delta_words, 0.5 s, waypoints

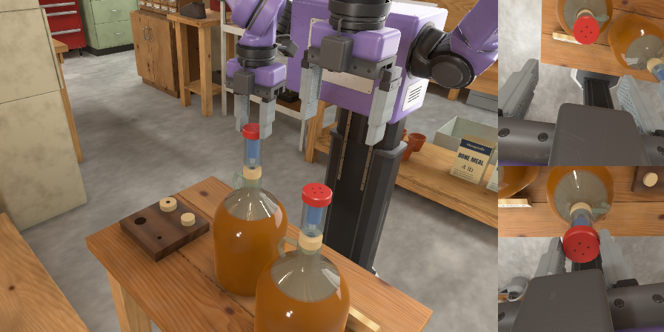R 16 310 643, 0 100 0, -82 0 57, 42. L 128 213 467, 0 100 0, -71 0 70, 94. Base. Camera 692, 1 52 85, 100 -2 0

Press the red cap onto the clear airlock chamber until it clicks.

R down 18 close 10 L right 0 B500500500
